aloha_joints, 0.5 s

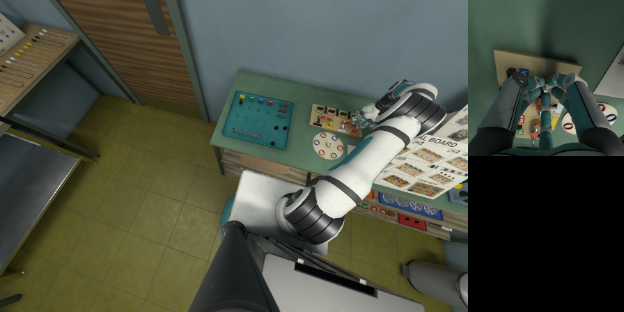R joints 29 66 55 0 59 -165, 677 -343 47, -1 0 -100, -72 69 1, 20, tips 0 -18 146, 17 -6 146, 11 14 147, -11 14 147, -17 -5 147. Torso joints 698. Base. Camera -3 200 818, 35 10 -93, 28 -96 0
[0.508, 1.148, 0.961, 0.000, 1.036, -2.888, 0.12, 0.000, -0.018, 0.146, 0.017, -0.006, 0.146, 0.011, 0.014, 0.147, -0.011, 0.014, 0.147, -0.017, -0.005, 0.147, 0.698, 0.000, 0.000, 0.000]

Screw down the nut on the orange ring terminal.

[0.509, 1.149, 0.962, 0.001, 1.033, -2.884, 0.06, 0.000, -0.013, 0.146, 0.013, -0.004, 0.147, 0.008, 0.010, 0.147, -0.007, 0.009, 0.147, -0.012, -0.004, 0.147, 0.698, 0.000, 0.000, 0.000]
